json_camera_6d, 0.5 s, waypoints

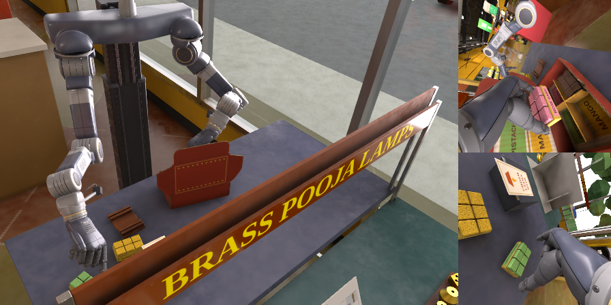R -388 310 1001, -26 93 27, 87 35 -35, 72, tips 15 -12 123, 15 106 124, 6 43 74, -10 40 66, -21 39 60. L -109 46 1308, 2 97 23, 90 -12 43, 61, tips 15 5 125, 15 -96 127, 6 -46 63, -10 -43 56, -22 -42 51. Base. Camera 963, 7 -80 -60
{"right": {"position": [-0.388, 0.310, 1.001], "rotation": [0.422, -0.140, 0.896, 0.869, 0.346, -0.355], "gripper": 0.072, "thumb": [0.015, -0.012, 0.123], "index": [0.015, 0.106, 0.124], "middle": [0.006, 0.043, 0.074], "ring": [-0.010, 0.040, 0.066], "little": [-0.021, 0.039, 0.060]}, "left": {"position": [-0.109, 0.046, 1.308], "rotation": [-0.441, -0.197, 0.875, 0.897, -0.118, 0.425], "gripper": 0.061, "thumb": [0.015, 0.005, 0.125], "index": [0.015, -0.096, 0.127], "middle": [0.006, -0.046, 0.063], "ring": [-0.010, -0.043, 0.056], "little": [-0.022, -0.042, 0.051]}, "base": [0.000, 0.000, 0.000]}

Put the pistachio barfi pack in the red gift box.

{"right": {"position": [-0.394, 0.339, 0.994], "rotation": [0.458, -0.117, 0.881, 0.846, 0.363, -0.392], "gripper": 0.072, "thumb": [0.015, -0.012, 0.123], "index": [0.015, 0.106, 0.123], "middle": [0.006, 0.043, 0.074], "ring": [-0.010, 0.040, 0.065], "little": [-0.022, 0.039, 0.059]}, "left": {"position": [-0.163, 0.085, 1.289], "rotation": [-0.445, -0.190, 0.875, 0.895, -0.074, 0.439], "gripper": 0.046, "thumb": [0.014, -0.007, 0.127], "index": [0.015, -0.090, 0.127], "middle": [0.006, -0.046, 0.062], "ring": [-0.010, -0.043, 0.056], "little": [-0.022, -0.042, 0.051]}, "base": [0.000, 0.000, 0.000]}
